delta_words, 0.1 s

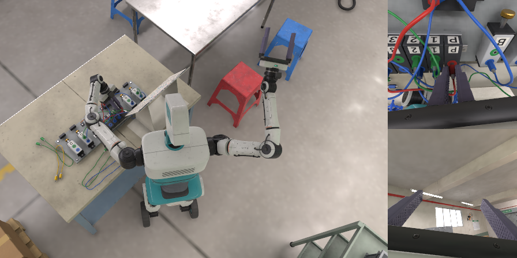R 525 1133 1067, 11 -62 77, 97 23 6, 128. L -286 1902 1039, 48 83 -28, 51 0 86, 14. Base. Camera 1995, 9 90 43, 99 -10 0

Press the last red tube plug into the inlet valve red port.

R right 0 L left 2 down 8 near 1 tipleft 1 close 14 B500500500
